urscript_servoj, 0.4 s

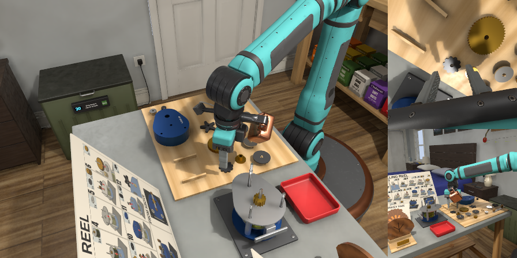R joints -24 -10 116 0 75 -116, 500 198 906, -1 0 -100, -64 -77 0, 52. Camera 750 708 1510, -22 -71 -66, -94 33 -4
servoj([-0.4224, -0.1754, 2.0165, 0.0030, 1.3038, -2.0206])
rq_move(135)

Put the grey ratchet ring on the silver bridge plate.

servoj([-0.4222, -0.1638, 2.0705, 0.0005, 1.2312, -2.0205])
